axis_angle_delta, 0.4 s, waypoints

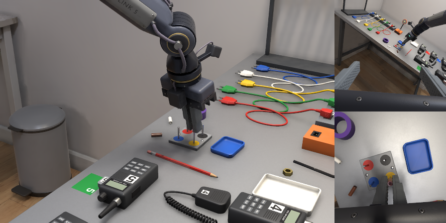R 574 -484 54, 25 0 -97, -3 -100 0, 8. L 387 89 277, 50 -81 -33, -74 -59 32, 110. Camera -140 -1056 527, 67 61 -43, 67 -74 0

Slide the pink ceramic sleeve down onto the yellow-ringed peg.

right position: 0.0 0.0 -1.1; gripper: 0.0
left rotation: -0.36 -0.93 -0.06 0.1
